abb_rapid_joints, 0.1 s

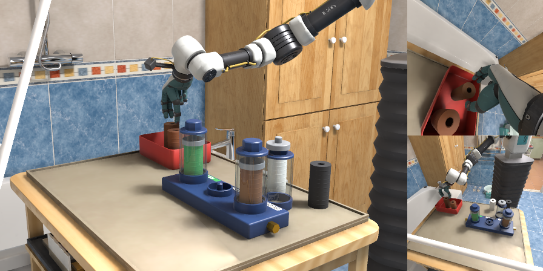R joints 7 53 70 18 -99 109, 282 -695 937, -2 1 -100, -59 -81 1, 59, tips 15 10 124, 24 83 126, 6 83 125, -10 41 63, -22 40 57. Torso joints 447. Base. Camera 1429 112 1244, -83 -50 -25, -52 85 0
MoveAbsJ [7.0,52.9,70.3,17.7,-99.1,108.7], vmax, fine, tool0;
g_MoveTo 58.7;
Set_thumb [15.0,9.6,124.5];
Set_index [23.6,83.3,125.6];
Set_middle [5.9,83.4,125.5];
Set_ring [-10.2,41.2,63.1];
Set_little [-21.9,39.7,57.2];
Set_torso [446.6];
Set_base [0.0,0.0,0.0];

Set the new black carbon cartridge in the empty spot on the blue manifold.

MoveAbsJ [-2.1,57.5,84.5,23.5,-100.6,110.7], vmax, fine, tool0;
g_MoveTo 59.4;
Set_thumb [15.1,9.1,124.5];
Set_index [24.0,84.3,125.6];
Set_middle [6.0,83.6,125.5];
Set_ring [-10.3,41.2,65.1];
Set_little [-21.9,39.7,58.5];
Set_base [-0.1,0.1,0.0];
